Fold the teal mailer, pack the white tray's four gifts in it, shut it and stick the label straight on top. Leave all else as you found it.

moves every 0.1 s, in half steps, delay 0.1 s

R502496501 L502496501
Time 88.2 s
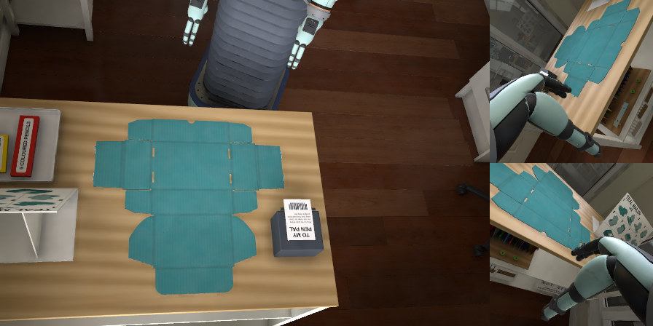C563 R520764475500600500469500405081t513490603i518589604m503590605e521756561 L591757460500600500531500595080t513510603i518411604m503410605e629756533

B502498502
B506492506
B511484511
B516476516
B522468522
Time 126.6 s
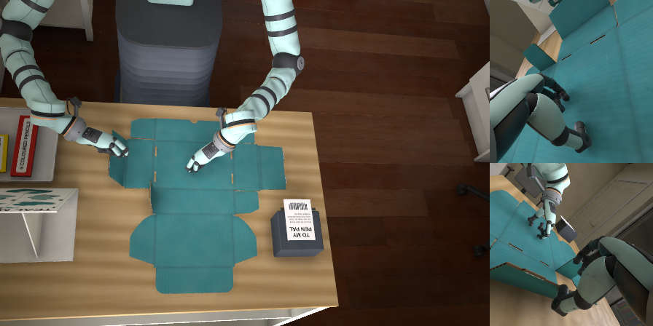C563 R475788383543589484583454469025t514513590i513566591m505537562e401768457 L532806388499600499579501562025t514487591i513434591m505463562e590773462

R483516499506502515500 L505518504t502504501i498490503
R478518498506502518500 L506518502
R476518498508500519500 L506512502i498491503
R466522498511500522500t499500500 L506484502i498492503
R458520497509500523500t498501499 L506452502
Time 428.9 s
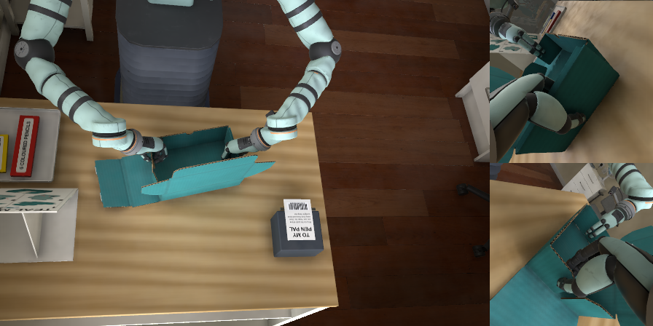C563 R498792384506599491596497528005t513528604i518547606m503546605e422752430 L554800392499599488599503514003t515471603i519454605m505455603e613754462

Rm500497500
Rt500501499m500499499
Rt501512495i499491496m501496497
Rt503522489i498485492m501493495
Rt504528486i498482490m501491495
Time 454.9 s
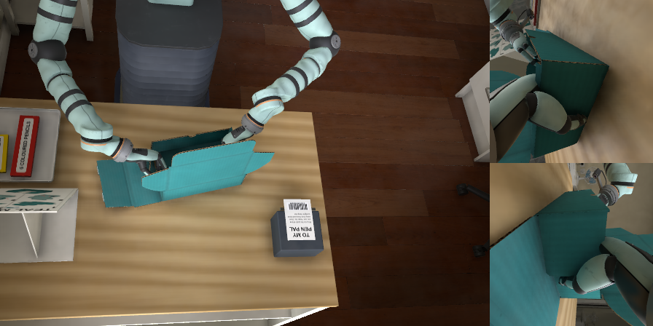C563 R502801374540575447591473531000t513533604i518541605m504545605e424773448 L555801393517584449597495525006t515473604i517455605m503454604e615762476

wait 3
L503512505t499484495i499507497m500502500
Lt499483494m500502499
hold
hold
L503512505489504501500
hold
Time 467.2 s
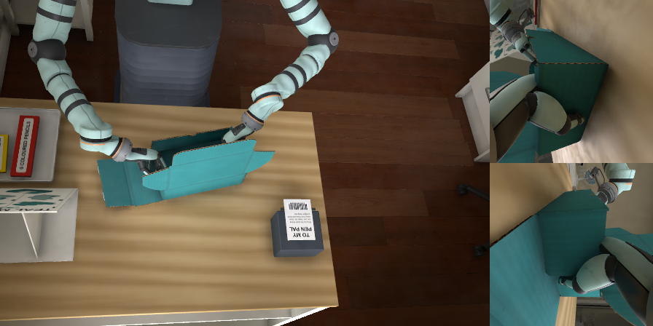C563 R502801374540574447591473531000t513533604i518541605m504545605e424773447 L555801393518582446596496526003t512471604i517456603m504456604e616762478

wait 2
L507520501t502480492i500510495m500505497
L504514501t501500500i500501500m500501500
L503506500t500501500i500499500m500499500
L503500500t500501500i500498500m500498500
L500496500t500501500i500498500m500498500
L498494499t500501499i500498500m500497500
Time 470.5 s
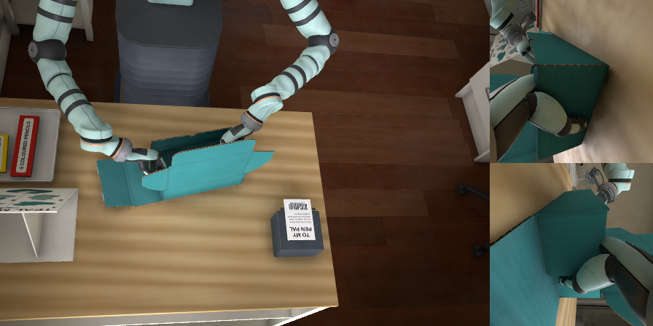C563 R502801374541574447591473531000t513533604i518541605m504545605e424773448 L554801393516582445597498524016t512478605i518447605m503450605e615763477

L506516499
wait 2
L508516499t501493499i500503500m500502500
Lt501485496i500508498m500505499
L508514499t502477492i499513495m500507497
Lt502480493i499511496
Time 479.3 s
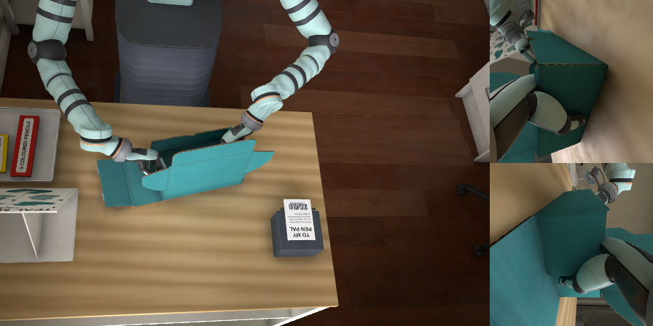C563 R502801374540575447591473531000t513533604i518541605m503545605e424773447 L554801394518582446597496526006t513473604i516453604m503454604e616762477

Lt503473488i500514494m500508496
hold
Lt503474488i500513494
Lt503475489m500507496
Lt502476490i501512495m500507497
hold
Lt502477490i500511495m501506497
hold
L510518500
hold
Lt503475489i499512494m500507496
Ri497479488m501492496
Lt503473488i500513494
Lt503472487i500514493m501507496
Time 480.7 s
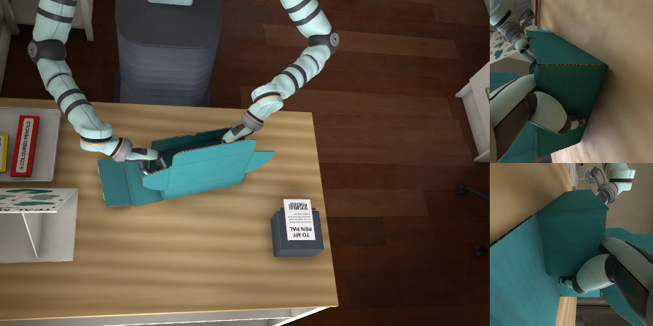C563 R502801374540574447591473531000t513533604i518541605m504545605e424773447 L555801394518583446597496526006t513473604i516454604m503454604e616762477

Rm500491495 Lm501508496
hold
Lt504471486i503514494
hold
Lt504467483i501516492m501509495
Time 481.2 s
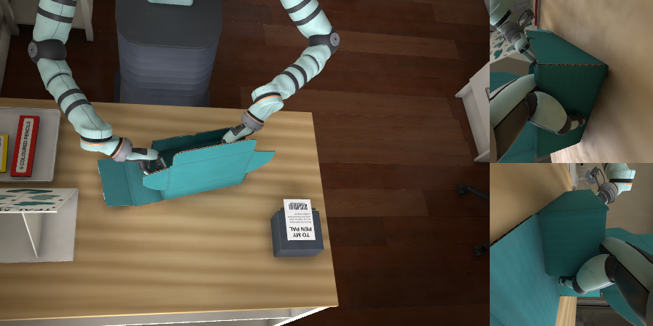C563 R502801374540574447591473531000t513533604i518541605m504545605e424773448 L555801394518583447597496526005t513473604i517454603m503455604e616762477

hold
L504518501t503469484i498514492m501507496
Lt503470485i498513493
Lt503471486
hold
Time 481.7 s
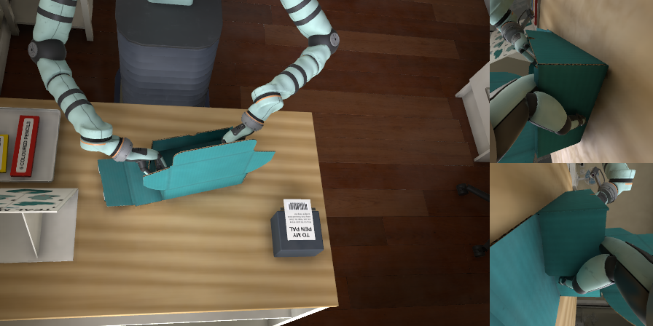C563 R502801374540574447591473531000t513533604i518541605m504545605e424773448 L555801394518583446596496526004t513473604i517456603m503456604e616762477

hold
Li498512494
Lt503472487m501506497
hold
Lt503471486
L506514499t501484494i502507497m500503498
L506510499t501500500i499500500m499500500
L504504498t500501500i499499500m500499500
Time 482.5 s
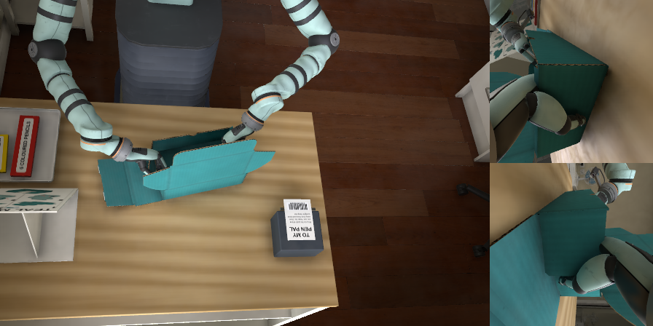C563 R502801374540574447591473531000t513533604i518541605m504545605e424773448 L555801394518583447597496526005t513473604i515456603m504455604e616762477

L504498498t500501500i499498500m500498500
L503496500t500501500i499498500m500498500
L501494498t500502500i499497500m500497500
L498494499t500503499i499498500m500497500
L498494499
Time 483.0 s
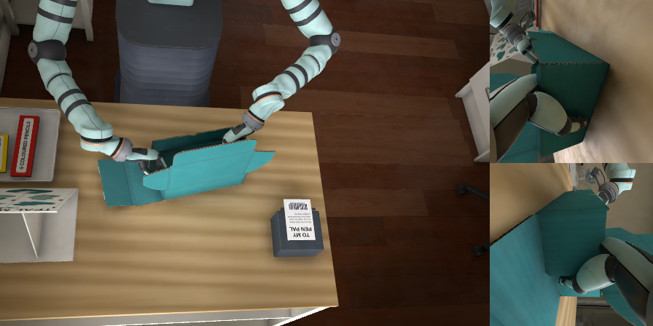C563 R502801374540575447591473531000t513533604i518541605m504545605e423773448 L555800393517581444597497525011t513477605i514452603m504452604e616762478

Lt500501500i500501500
hold
Li500502499
hold
Li500502499
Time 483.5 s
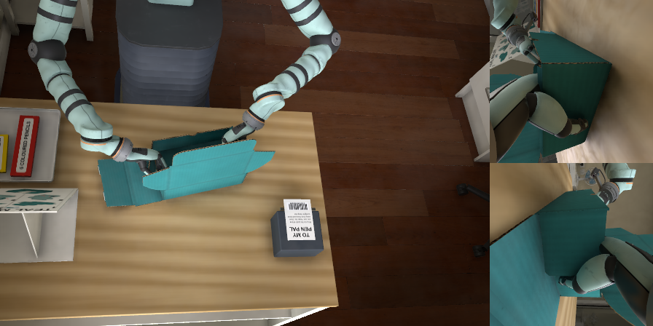C563 R502801374540574447591473531000t513533604i518541605m504545605e423773448 L555799393516581443597498524015t513479604i514451603m504450604e616762478

Li500502499
Li500503499
hold
L499498502
hold
hold
L500500500
Li499502500
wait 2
Li499502499
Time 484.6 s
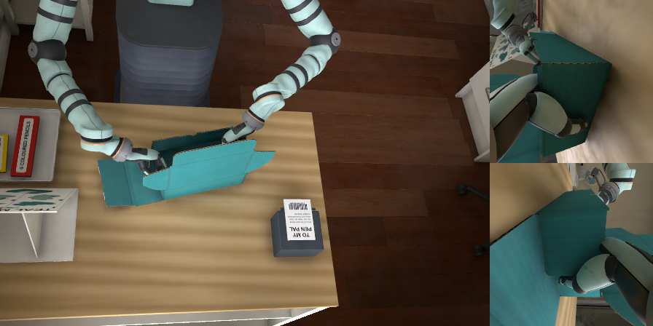C563 R502801374540574447591473531000t513533604i518541605m504545605e423773448 L555800393516581443597498524014t513479604i514453603m504450604e616762478

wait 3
Li499501499
hold
hold
L500500500499500504500
L500504500499500507500
L502508501498500509500
L502510501498500509500
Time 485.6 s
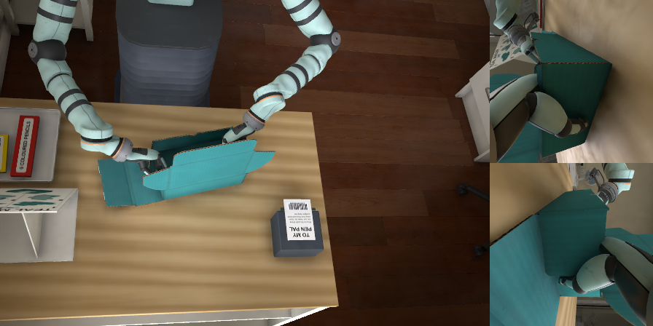C563 R502801374540575447591473531000t513533604i518541605m504545605e423773448 L555800393513581443597501524014t513479604i514453603m504450604e617762479

L503514500498500506500i498501500
L503516500496500505500
L504516501t500498499
L504516501
L506516499
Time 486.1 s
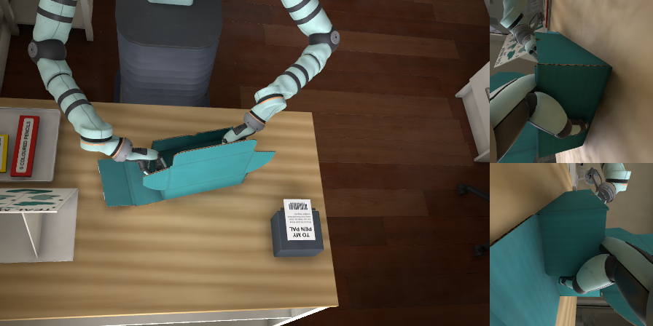C563 R502801374540574447591473531000t513533604i518541605m504545605e424773448 L554801393510582443597506525016t513480604i514453603m504450604e616763480

Lt501497499i498500499
hold
Lt501496499
Lt501494500i503497502
Lt501488498i503501501m500502500
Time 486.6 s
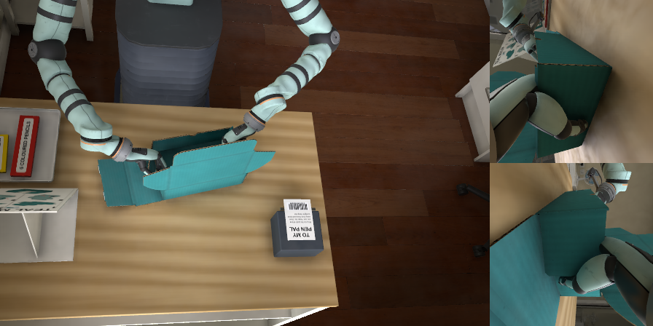C563 R502801374540574447591473531000t513533604i518541605m504545605e424773447 L554801393510582444597505525016t512479604i514452603m504450604e616763479

Lt502480495i503507498m500505498
Lt502481494
Lt502485496i501506498m500503499
Lt501490498i501502500m500501501
L503518500t501493499i501500500m500500501
L503520500t501495499i500499500m500499500
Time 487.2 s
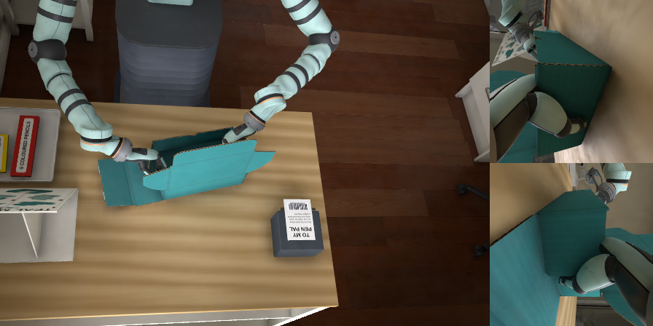C563 R502801374540574447591473531000t513533604i518541605m504545605e424773447 L554801393511582444596505526013t512478604i518452604m504452604e616763479

L503524500t501496499i500498500m500499500
Rt508526487m500492496 L503526500i500498501
L506528499t501496500m500499501
L506528499t501497500i500495501m500494501
L506528499492504501500t502496500
Lt502495499
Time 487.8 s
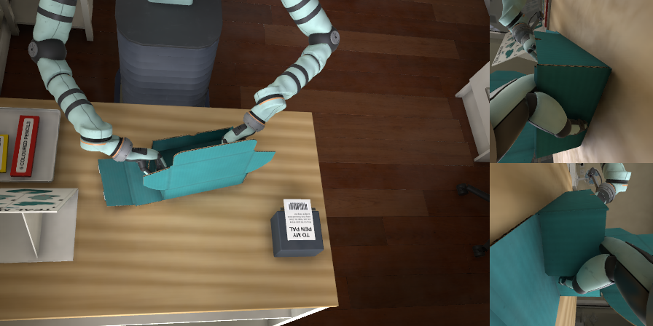C563 R502801374540574447591473531000t513533604i518541605m504545605e424773447 L554801394511583445596505526017t511479605i518449605m503450605e616762479

Lt502494499m500498500
Lt502493499
hold
Lt503492499
hold
L505526497t503491499
L505524497490504500500t503491499
L505522497491504498500t503490498
L505520497t503490498
L504518498491502498500t503490498
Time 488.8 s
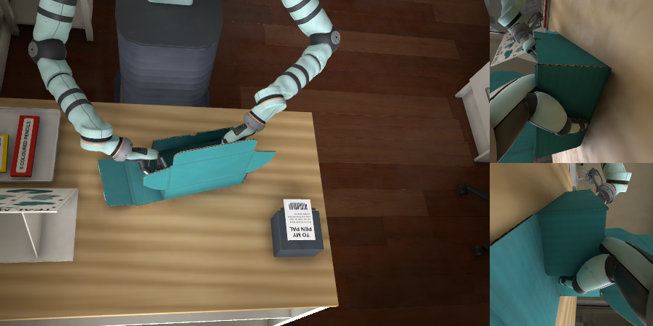C563 R502801374540574447591473531000t513533604i518541605m504545605e424773448 L554801394511583445597504525020t512478605i518445605m503445605e617762479

L504518498t503490498
L504518498493504499500
Lt502490497
L504518498493502499500i500501500
L506518499493502496500t502490497
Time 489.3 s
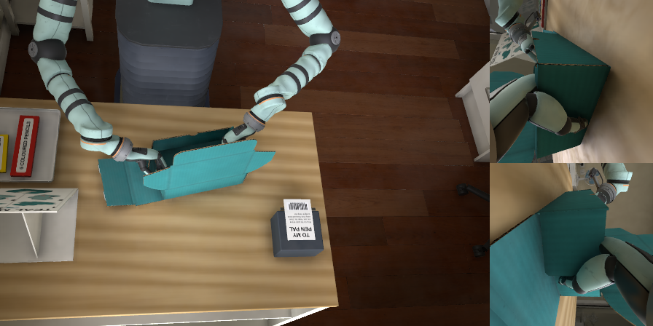C563 R502801374540574447591473531000t513533604i518541605m504545605e424773448 L555801394513583445597502525019t513477605i518444606m503445605e617762478

hold
L504518498494504498500i500502499
Li500503499
hold
L506518499494502498500e493516515
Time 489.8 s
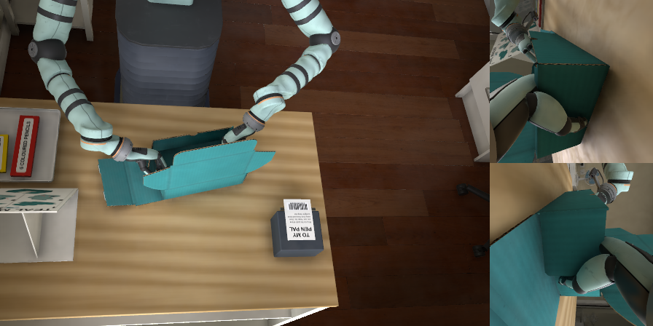C563 R502801374540574447591473531000t513533604i518541605m504545605e424773448 L555801394514582445597500525018t513476604i518445605m503445605e616762478

hold
L506518499494502498500t501491498
Li500503500
hold
L504516501493504499500
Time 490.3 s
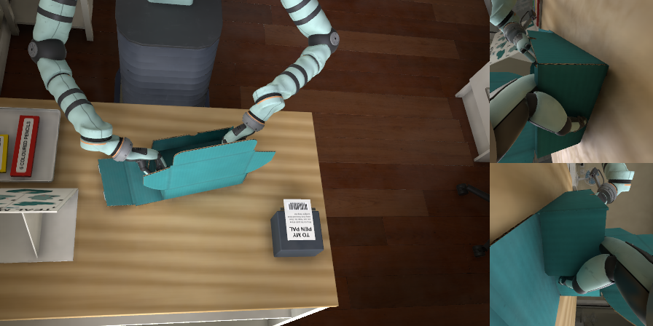C563 R502801374540574447591473531000t513533604i518541605m504545605e424773448 L555801394516583446597498525017t513475604i518445605m503445605e616762478

Lt500493498
L504518498
L504516498493502499500
Li499503499
Lt500493498
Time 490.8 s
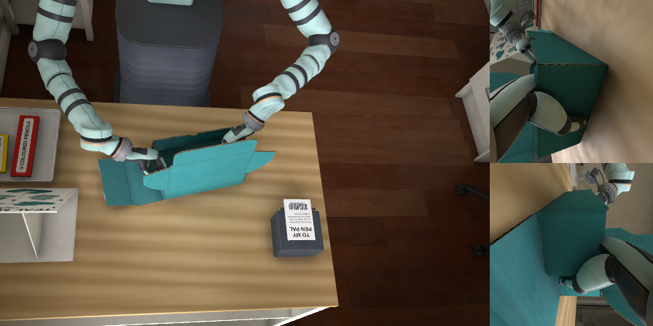C563 R502801374540574447591473531000t513533604i518541605m504545605e424773448 L555801394517582446597497525017t513475604i518445606m503445605e616762478

Lt500495499m500502500
Lt500493499i500505499
Lt501486496i500510497m500504498
L506516499t502480493i500513496m500505498
Lt501484495i500510497m500503499
Lt501487496i500507498m500501500
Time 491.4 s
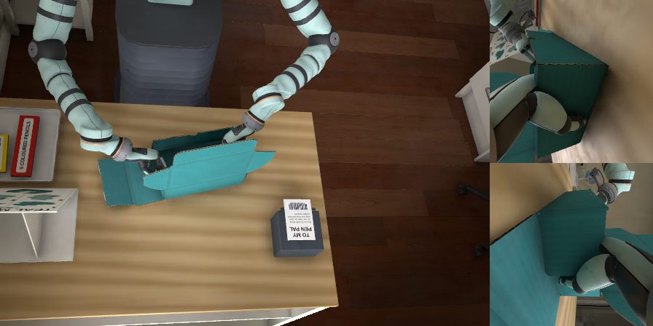C563 R502801374540574447591473531000t513533604i518541605m504545605e424773448 L555801394517582446597497525012t513474604i518449605m503449604e616762478

Lt500490497i500505498m500499500
Lt500492498i500503499
Lt500494498i500502499m500498500
Lt500495498
hold
Lt500490497i499505498m500501500
Lt502479493i499512496m500505499
Lt504468484i499520491m500509496
Lt505464480i499523489m501510496
Lt504466482i500521490
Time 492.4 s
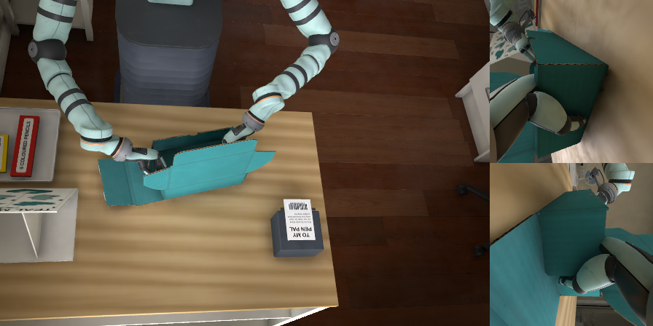C563 R502801374540574447591473531000t513533604i518541605m504545605e424773448 L555801394517582446597496525010t513473604i516450604m503451603e616762478

Lt504468484i500519491m500507497
Lt503471487i500517493m500505498
Lt502475490i499514495m500503499
Lt501481493i497510497m500501500
Lt500486496i499506498m500499500
Lt500490497i499504498m500498500
Lt500493498i500503499
Lt499498500i500499500m500498501
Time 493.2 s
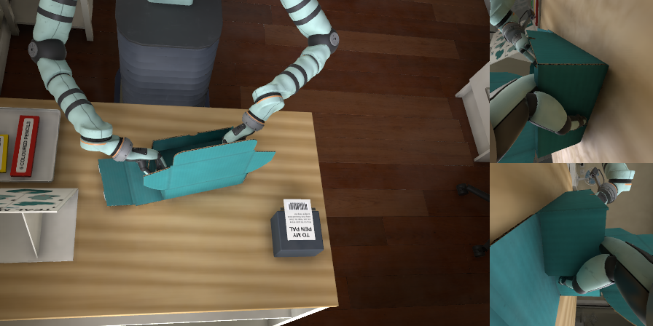C563 R502801374540574447591473531000t513533604i518541605m504545605e424773448 L555801394517582446597497525012t513474604i518450605m504449604e616763478

Lt500495499i500501500
Lt501486496i499506498m500502500
Lt502477492i499512496m500505498
Lt502474490i499513495m500506498
Lt502477491m500504498
Lt502479492i500510496m500503499
Rt509526487i497480489m500491496 Lt501481493i500509497m500502499
Lt501483494i500508497m500501499
Lt501485495i500507498
Lt501486496i500506498m500501500
hold
Lm500501500
Lt501483494i500508497m500502499
hold
Lm500501499
Lt501482494m500502499
Lt501481493i499509496
Lt501480492i499510496
Lt501479492
Lt502477491i500511496m500503499
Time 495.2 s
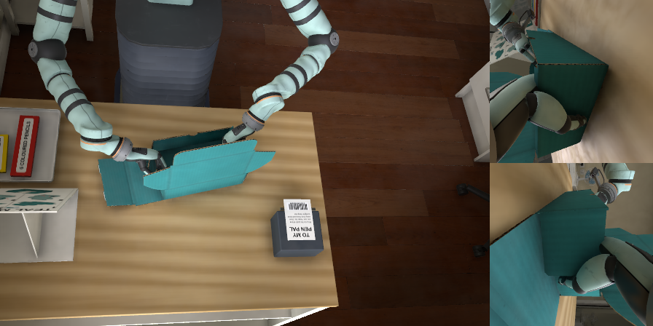C563 R502801374541574447591473531000t514533604i518541605m504545605e424773448 L555801394517582446597496526010t513473605i518450604m503451604e616763478

Lt502475489i500513494m500504498
Lt503470486i499516493m500506497
hold
Li499516493
hold
Ri497481490m500491495 Lt503472487m501505498
Lt503473488i500515494
hold
Lt502474488i500514494m500504498
Lt502473488
Lt503471486i499516493m500505498
Lt503470486
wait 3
Lt504466482i501519491m500507497
Lt504465481i501520490
Lm500507496
hold
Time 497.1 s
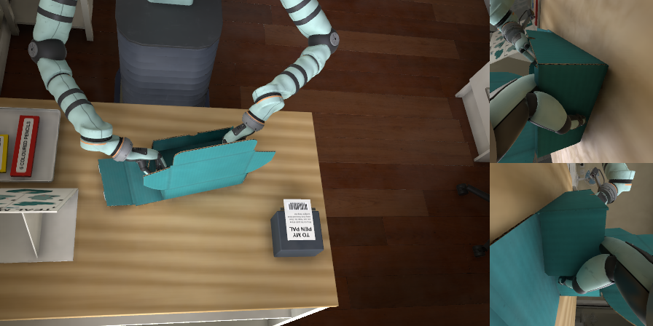C563 R502801374540574447591473531000t514533604i518541605m504545605e424773448 L555801394518582446597496526009t513473604i517451604m503451604e616762478

Lt504466482i499519491m501507497
Lm501506497
hold
L503518500t503468483i498518491
Lt503468484i498517492
Lt504464480i497520490m500507496
Lt504463479
hold
Lm500507497
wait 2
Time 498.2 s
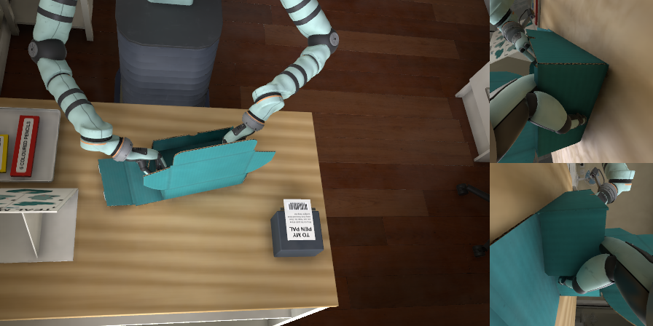C563 R502801374540574447591473531000t514533604i518541605m504545605e424773448 L555801394518582446596496526008t514472604i519451604m504452603e616763478

Lt504465480
hold
Lt504464480
Lt504463479i497520490
hold
hold
Lt504464480i498519490
hold
hold
Lt505463478i498520489m500507496
hold
hold
hold
Rt508525488m500490495
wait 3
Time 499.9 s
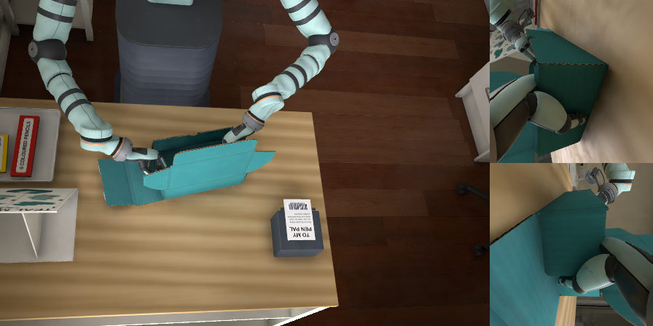C563 R502801374540574447591473531000t513532604i518541605m505545605e424773448 L555801394518582446596496526007t514472604i518452604m503453603e616763478

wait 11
Lt504466481i498518491m501506497
Lt503469484i498516492m501504498
Lt503471486i498514493
Lt502473487i497512494m500503498
Lt502474488i496511495m500502499
Lt502475489
hold
Lt502476490i500511495m500502499
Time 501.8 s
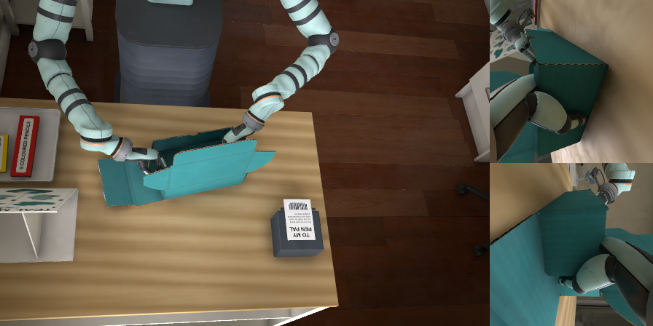C563 R502801374540574447591473531000t513532604i518541605m505545605e424773448 L555801394518583447596496526007t513473604i517452604m504452603e616763478

hold
Lt503473488i500512495m500503499
Li500513494
Lt503472487
Li499513494
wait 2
Lt503470485i498514493m500504498
Lt503468484i498515492
Lm500505498
Li495514493
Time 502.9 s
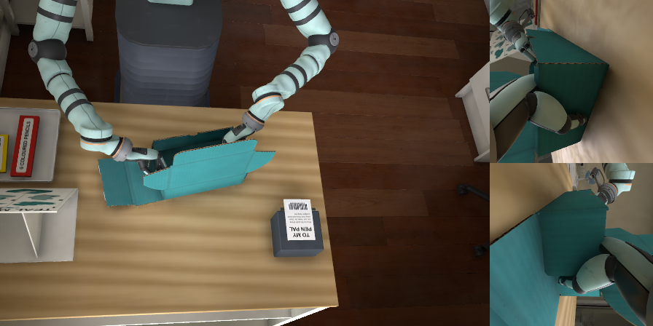C563 R502801374540574447591473531000t513532604i518541605m505545605e424773448 L555801393518582446596496526006t514473604i523454603m504454603e615763478

hold
hold
hold
L503520500t503470485m500502498
L503524500t503472487i498511495m500501499
L503526500t502474489i498510496
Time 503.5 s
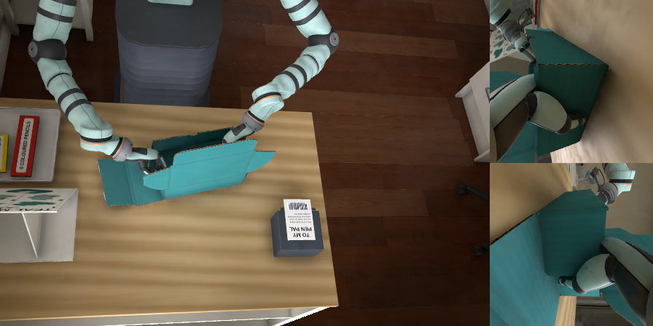C563 R502801374540574447591473531000t513532604i518541605m505545605e424773448 L555801394518583447596496526005t513472604i519454603m504454602e615763478

L503528500t502476490i498509497m500501500
L503530500i498508497
L504532498t503477491m500500499
L504532498t503478491
Li499507496m500499500
hold
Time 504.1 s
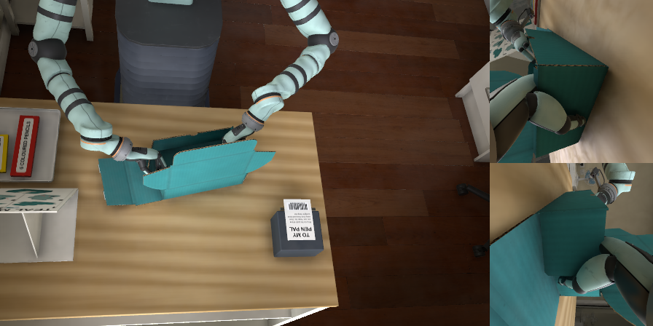C563 R502801374541574446591473531000t513532604i518541605m505545605e424773448 L555801394518583448596496526006t512473604i517454604m504453602e615762477

Rt508526487i497482491m499490494 Lt503478492i500507497
hold
Rm500491495 Li500506497
Ri497484491m502495497
hold
Lt504475489i499509496m500502499
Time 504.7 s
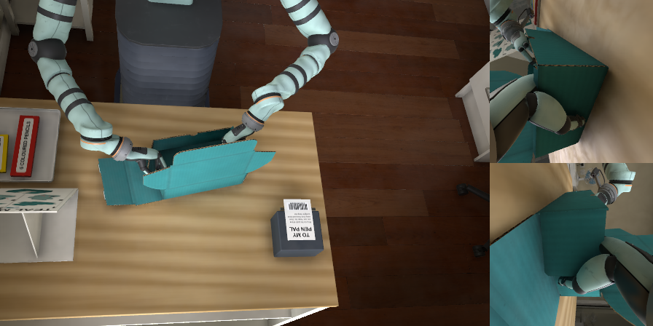C563 R502801375540574447591473531000t513532604i518540605m502545605e424773448 L555801394518583448596496526007t511473604i517454603m504453602e615762477

Rm501492496 L504528498t506464481i499516492m500506498
L506524499t507462478i499518491m500506497
L504522498t507461477i499519490m501507497
L504520498
L504518498
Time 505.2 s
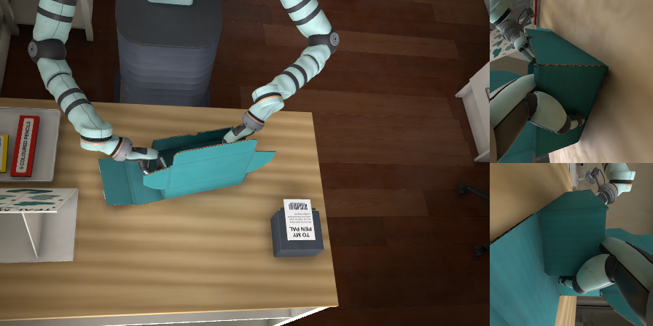C563 R502801374540574447591473531000t513533604i518541605m503546605e424773448 L555801394518583448596495526005t512472604i518455603m504455602e616762477

L504516498
hold
hold
L503516500
L503514500
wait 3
L503512500
hold
Rt507525488i497482491m501491495 L503510500
hold
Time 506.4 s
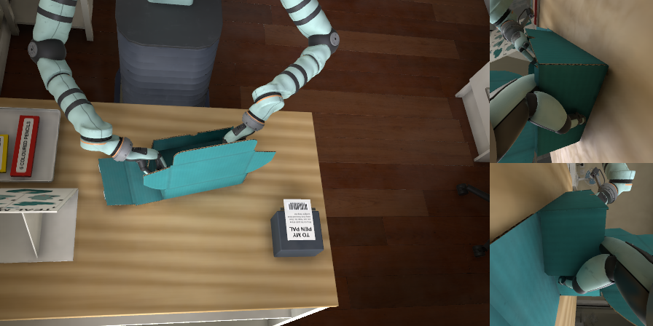C563 R502801374540574447591473531000t513533604i518541605m503546605e424773448 L556801394518583447596495526003t513472604i518456603m505456602e616762478

hold
L503508500
hold
hold
L503506500
hold
hold
hold
L503504500
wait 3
L501508498t503466481i498516491m499504497
L501512498t503468484i498514493m499503498
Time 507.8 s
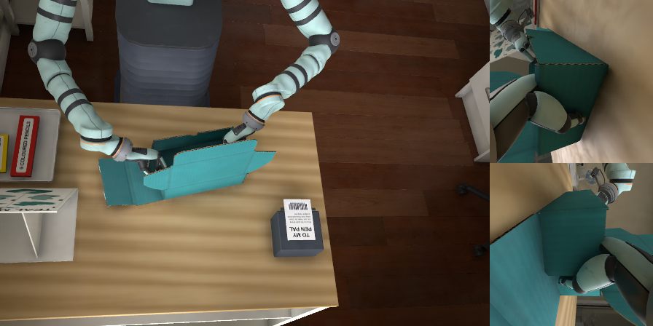C563 R502801374540574447591473531000t513532604i518541605m503545605e423773448 L556801394518582446596496526003t514471604i518456603m505455602e616762478

L503516500t502470486i498512494
L503518500t503471487i498511495m500502500
L503518500t503472487i499510495m500501500
Lt503473488
hold
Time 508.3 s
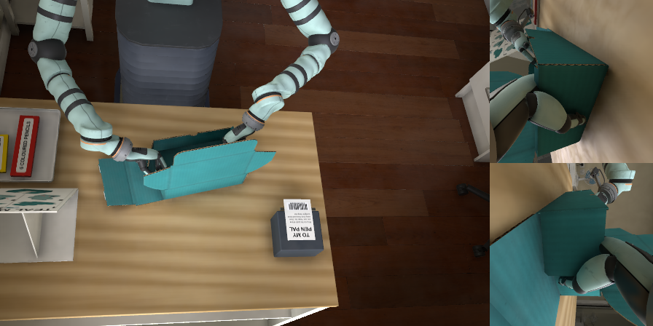C563 R502801374540574447591473531000t513532604i518541605m503545605e424773448 L556801394518582447596496526004t513472605i518456603m504455603e616762478

Lt502474489i499509496
R503506497t505520492i498486493m501493497
R505504497498498499500t502507498i499495498m500498499
R508500499t500499500i500501500m500501500
R507498498m500502500 Lt502474489
R504498498t500499500i500502501m500502500 Li499508496
R503498500t500498500i500502500m500503500
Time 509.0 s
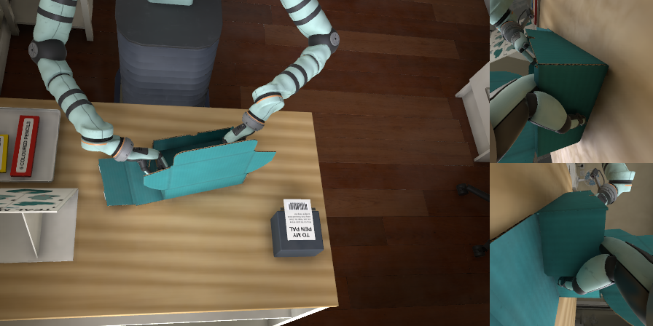C563 R503800374541574447591473532002t513530604i518543605m503547605e424773447 L556801394518582447596496526004t513472605i518456603m504455602e616762478

Rt500495500i500508500m500505500
Rt500489500i500515500m500510500
Rt500490500i500515500m500510500
Rt500494500i500509500
Rm501503500
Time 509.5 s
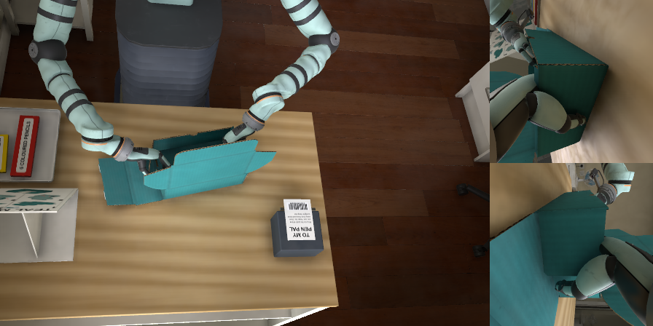C563 R503800374541574447591472532022t513521605i518556606m503556605e424773447 L556801394518583447596496526004t513472605i517456603m504455602e616762478

R502498501502498501500
R498490506505498507500
R497482510511496512500
R496476517520492519500
R495472522528492523500 Lt503475489
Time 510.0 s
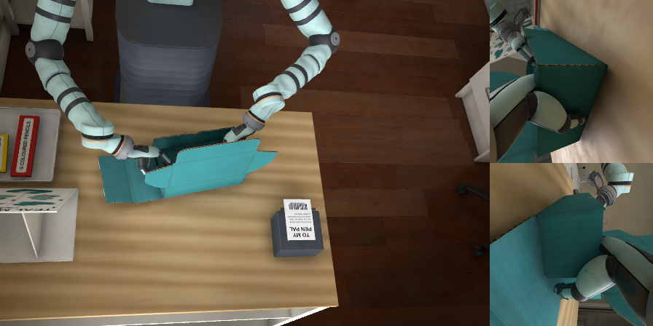C563 R502798376538578451591476532028t513519605i518559606m504559605e422770445 L556801394517582446597496526004t513472604i517455603m504455602e616762478

R494474523529496524500
R499480523528498523500
R512488517526500519500
R522494511523500513500
R528496507518502510500
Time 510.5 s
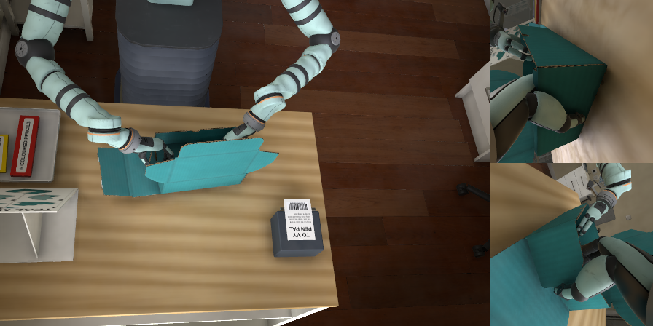C563 R502794382521594474594487531028t512518605i518559606m504559605e421759435 L556801394516582445597498524003t513470604i517454603m503454603e616762479

R526498506512502507500
R515498504
R502494501502500501500t502502500
R488490498504500501500
R478482495507500501500t503502499
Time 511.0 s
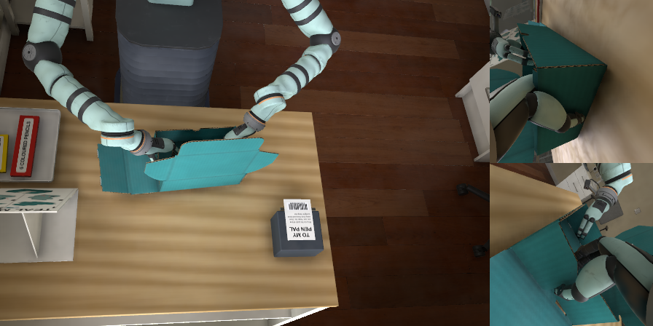C563 R506793384516597483595490529028t511518605i518559606m504559605e426756432 L556801394515582445597498524003t513470604i517453604m503453603e617762479

R476464498504500501500
R480446502502500501500
R489438507t502501500
R495446509t500500501
R499468507t499499501
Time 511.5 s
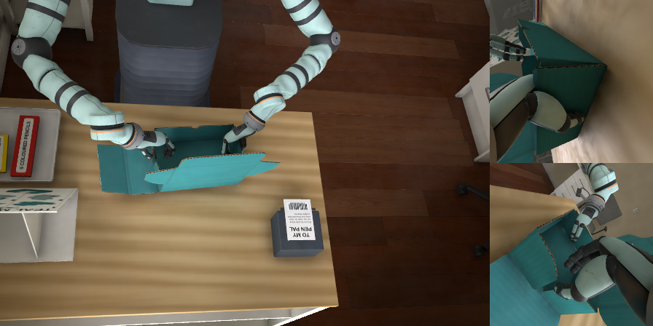C563 R501782384515598486595490529027t514520604i518559606m504559605e421750430 L555801394515582445597498524004t513470604i517453604m503453603e616762479

hold
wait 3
R503498500
hold
hold
R508500499
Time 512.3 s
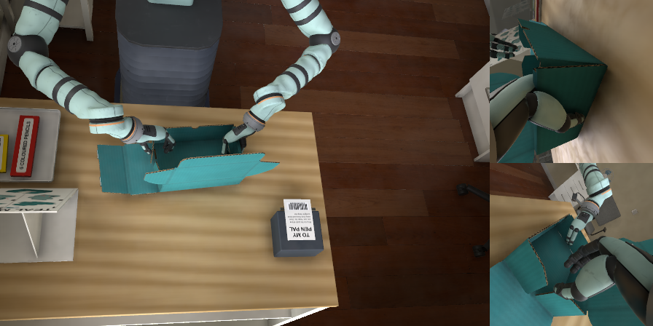C563 R501778385515598486595489529028t513519605i518559606m504559605e420749429 L555801394516582445597498524004t513470604i517453604m503453603e616762479

R546504501504500495500
R583508503508500494500
R589520506508500494500
R576534508504500495500
R556544510501500496500
